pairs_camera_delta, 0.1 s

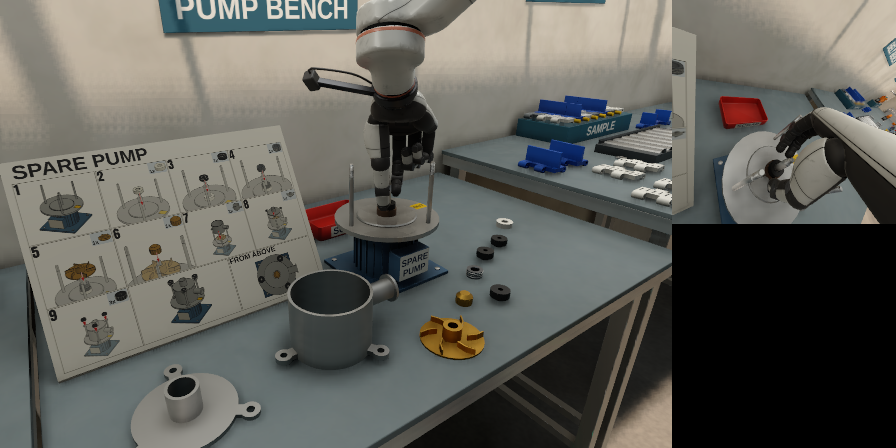R 90 -58 789, 3 91 41, 26 -40 88, 49, tips 21 31 177, 34 101 178, 9 102 178, -14 57 94, -30 56 85. Base. Camera 426, -1 -91 -41

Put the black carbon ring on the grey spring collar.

position x=+1 y=+13 z=+6 rotation rx=+0.1 ry=-0.1 rz=+0.2 grip=+1 thumb thumb_x=+0 thumb_y=+0 thumb_z=+0 middle middle_x=+0 middle_y=+0 middle_z=+0 ring ring_x=+0 ring_y=+0 ring_z=+0 little little_x=+0 little_y=+0 little_z=+0 | base forward=+0 left=+0 turn_left=+0.0
